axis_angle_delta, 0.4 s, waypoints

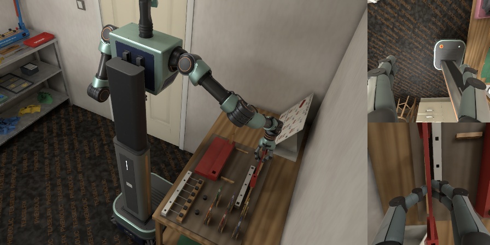R 230 -658 134, -20 -2 -98, -10 99 0, 2, tips 0 -9 145, 12 10 146, -12 10 146. L 242 254 186, 0 5 -100, -5 -100 -5, 126, tips 0 75 145, 12 -74 147, -12 -74 147. Base. Camera -930 -820 1329, 65 38 -66, 55 -84 5

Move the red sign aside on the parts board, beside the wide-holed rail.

right position: -0.6 6.6 -0.6; rotation: -0.06 0.99 -0.12 0.3; gripper: 0.0; thumb: 0.0 2.6 -1.6; index: 0.0 -2.3 -1.1; middle: 0.0 -2.1 -1.1
left position: 0.0 0.1 0.0; rotation: -0.97 -0.22 0.03 0.1
base: 0.0 0.0 0.0
